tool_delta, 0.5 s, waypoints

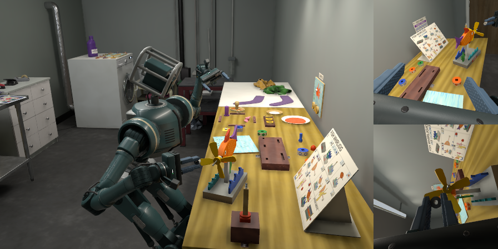R 18 498 1057, 85 1 52, 5 99 -10, 19. L 164 368 1761, 38 27 -88, -87 44 -24, 110. Base. Camera 709, -1 32 95, 100 3 0

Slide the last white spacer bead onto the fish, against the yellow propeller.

R489535516513505519481 L500500500500500500500 B500500500
